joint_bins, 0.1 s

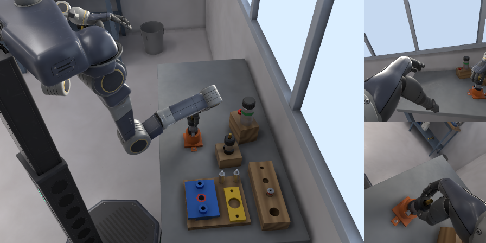R joints 2 14 13 81 34 -91 -84, 447 -171 131, 0 0 -100, 31 95 0, 33, tips 15 23 124, 24 71 126, 7 71 125, -10 40 58, -21 41 52. L joints 63 10 -20 117 74 -97 -23, 402 230 381, 21 -61 -76, -87 23 -43, 96, tips 15 12 123, 21 -106 124, 4 -106 125, -13 -107 122, -28 -104 102. Torso joints 790. Base. Camera -222 -862 1085, 47 53 -71, 73 -68 -3

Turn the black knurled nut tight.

121 114 127 142 119 152 168 47 128 126 129 128 129 128 128 129 128 128 129 127 128 128 128 128 128 128 128 128 128 128 255 128 128 128 128 128 128 128 128 128 128 128 128 128 128 128 128 128 128 128
